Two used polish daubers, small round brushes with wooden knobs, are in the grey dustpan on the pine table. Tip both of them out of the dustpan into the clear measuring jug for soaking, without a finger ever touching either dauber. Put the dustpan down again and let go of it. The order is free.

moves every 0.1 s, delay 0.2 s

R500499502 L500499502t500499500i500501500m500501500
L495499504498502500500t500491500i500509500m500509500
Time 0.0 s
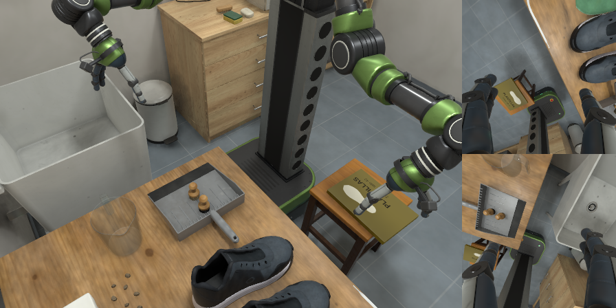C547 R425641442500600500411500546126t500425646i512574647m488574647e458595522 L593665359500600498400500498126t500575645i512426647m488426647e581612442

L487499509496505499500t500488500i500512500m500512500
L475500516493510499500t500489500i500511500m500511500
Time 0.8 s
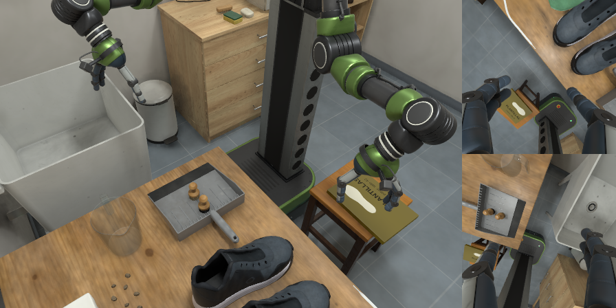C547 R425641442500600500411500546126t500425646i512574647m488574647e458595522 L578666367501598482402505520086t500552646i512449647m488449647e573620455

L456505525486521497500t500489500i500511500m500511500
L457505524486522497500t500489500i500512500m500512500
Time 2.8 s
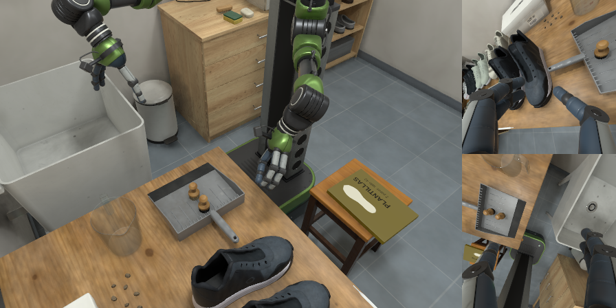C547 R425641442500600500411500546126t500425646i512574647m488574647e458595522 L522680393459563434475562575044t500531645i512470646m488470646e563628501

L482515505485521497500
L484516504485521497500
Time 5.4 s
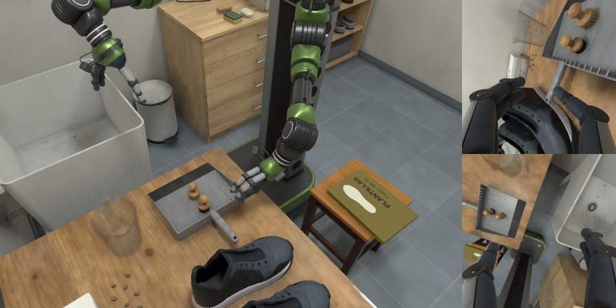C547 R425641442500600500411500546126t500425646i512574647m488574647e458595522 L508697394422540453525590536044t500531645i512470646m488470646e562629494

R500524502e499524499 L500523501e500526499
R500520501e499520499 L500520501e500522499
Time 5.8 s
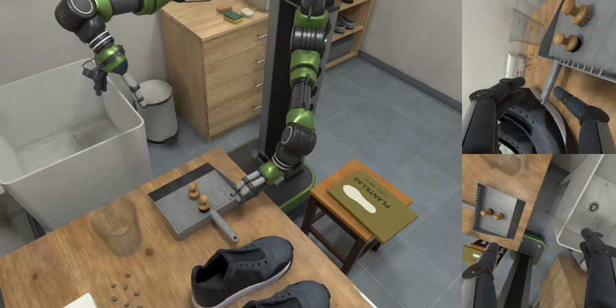C547 R426647442500600500411500546126t500425646i512574647m488574647e458601522 L508702394422540453525590536044t500531645i512470646m488470646e562634494

hold
hold
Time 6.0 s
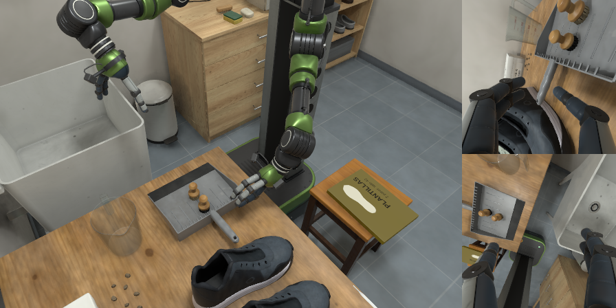C547 R425650442500600500411500546126t500425646i512574647m488574647e458604522 L508705394422540453525590536044t500531645i512470646m488470646e562637494

L498506500
R500500502 L494513498
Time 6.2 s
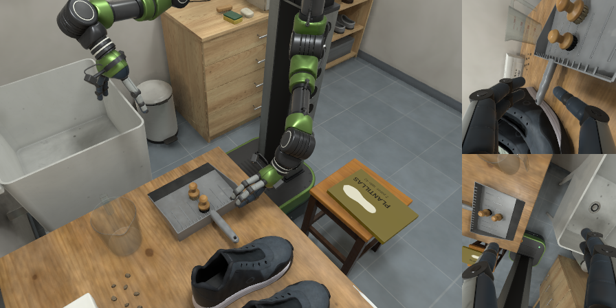C547 R426650442500600500411500546126t500425646i512574647m488574647e458604522 L508705394422540453525590536044t500531645i512470646m488470646e562637494

L486521494
L480526490
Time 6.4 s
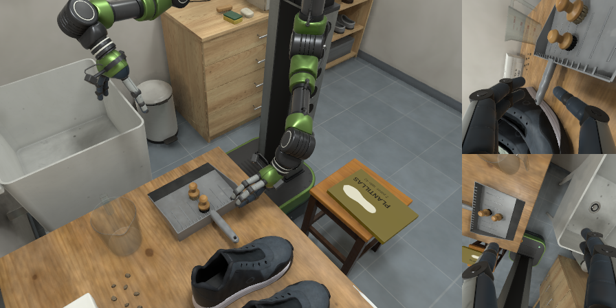C547 R426650442500600500411500546126t500425646i512574647m488574647e458604522 L508706394422540453525590536044t500531645i512470646m488470646e562637494

L476524488
L477520487
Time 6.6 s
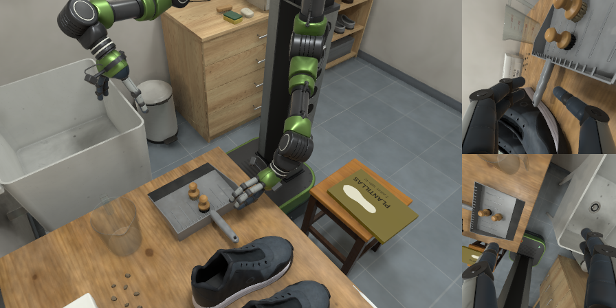C547 R426650442500600500411500546126t500425646i512574647m488574647e458604522 L506709393422540453525590536044t500531645i512470646m488470646e562637492

L478515488500500500500
L481511489
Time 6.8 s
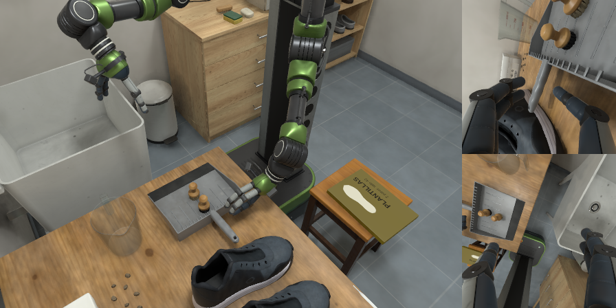C547 R425650442500600500411500546126t500425646i512574647m488574647e458604522 L502713391421540453524590536044t500531645i512470646m488470646e560637487

L484508491
L487506494499500501500t500496500i500504500m500504500
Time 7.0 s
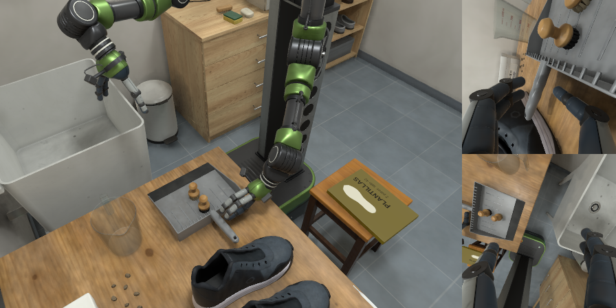C547 R425650442500600500411500546126t500425646i512574647m488574647e458604522 L499716389421540453524590536044t500531645i512470646m488470646e559637483

L491501497494499505500t500493500i500506500m500506500
L495497501489498510500t500493498i500505499m500505499
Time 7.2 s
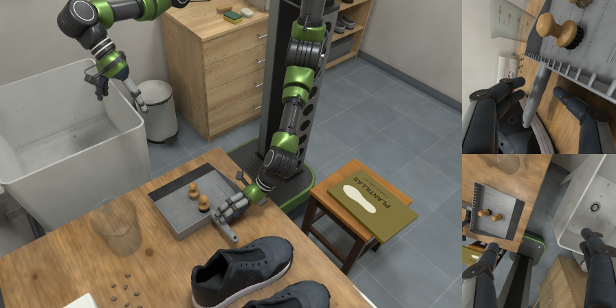C547 R425650442500600500411500546126t500425646i512574647m488574647e458604522 L496718387421540453524590536044t500531645i512470646m488470646e558636480

L498493504485498514500t500498500i500502500m500502500
L501492505483497516500t500496500i500504500m500504500
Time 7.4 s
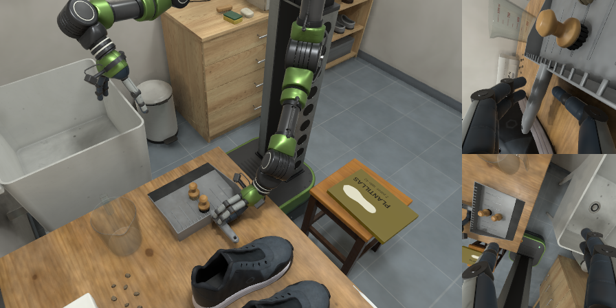C547 R425650442500600500411500546126t500425646i512574647m488574647e458604522 L494718386421538452523591534038t500528645i512473646m488473646e557636478

L501491504482497517500t500502501
L502492504483496516500t500501500i500504500m500504500
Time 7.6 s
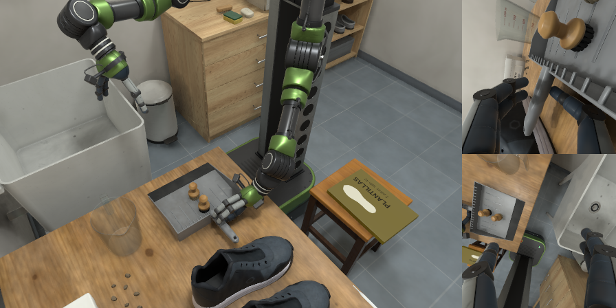C547 R425650442500600500411500546126t500425646i512574647m488574647e458604522 L493717387419529449516595528033t500525645i512475646m488475646e558636479

L502494503487497511500t500491497i500505498m500505498
Lt500479493i500512496m500512496
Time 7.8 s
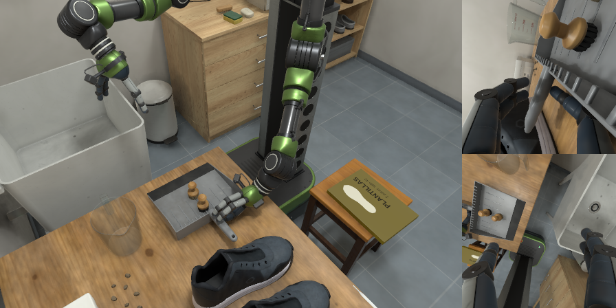C547 R426650442500600500411500546126t500425646i512574647m488574647e458604522 L493716387418516446506598519031t500526646i512477646m488477646e558636480

Lt500471488i500518493m500518493
L501498501t500481492i500512496m500514495
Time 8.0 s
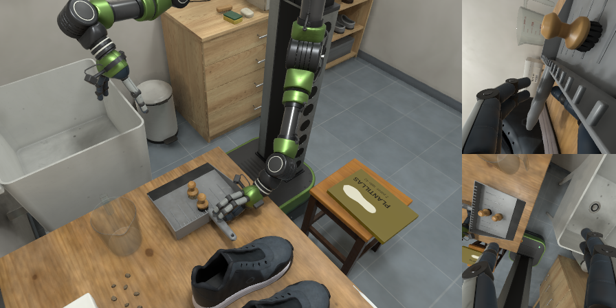C547 R426650442500600500411500546126t500425646i512574647m488574647e458604522 L493715388418505443498599511030t500527645i512479646m488479646e558636479

Lt500479491i500512496m500519493
Lt500479491m500520493
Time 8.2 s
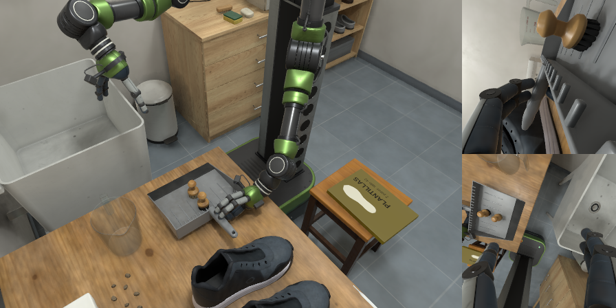C547 R425650442500600500411500546126t500425646i512574647m488574647e458604522 L494714388418502443497600508018t500519643i512486644m488481645e558636479

Lt500478491i500513496
hold
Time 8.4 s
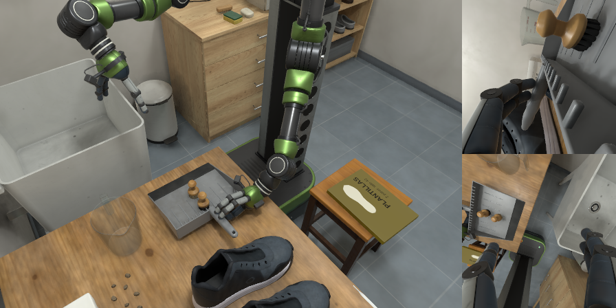C547 R425650442500600500411500546126t500425646i512574647m488574647e458604522 L494714388418502443497600508017t500518643i512487644m488481645e558636479

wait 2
L500495501502500502500
L500492501504500503500
L500487501506500504500
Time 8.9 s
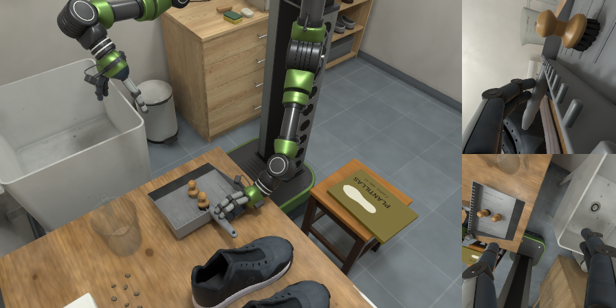C547 R426650442500600500411500546126t500425646i512574647m488574647e458604522 L494714388418502443497600508017t500518644i512487644m488481645e558636479

L501485501507500505500
L501485502507500506500i500512494m500521491
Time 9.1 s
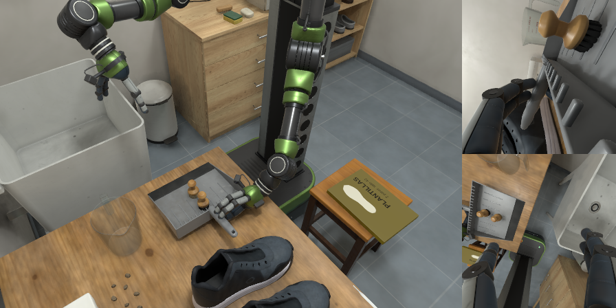C547 R425650442500600500411500546126t500425646i512574647m488574647e458604522 L494713387418502443495599510017t500518644i512487644m488481646e558636479

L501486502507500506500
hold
